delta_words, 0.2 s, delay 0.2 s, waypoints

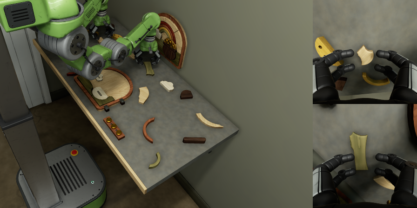R 46 941 1212, 0 100 0, -99 0 -17, 42, tips 18 -29 133, 18 30 131, -18 29 130, -18 -29 131. L -224 947 1428, 0 100 0, -89 0 -45, 44, tips 18 30 131, 18 -30 130, -18 -30 131, -18 30 131. Base. Camera 984, 8 72 69, 99 -10 0

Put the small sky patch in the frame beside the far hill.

R right 8 down 8 away 2 tipaway 0 close 4t500500498i500496500m500497500r500503500 L right 1 tipaway 0 close 1t500499499i500500500m500500500r500500500 B500500500
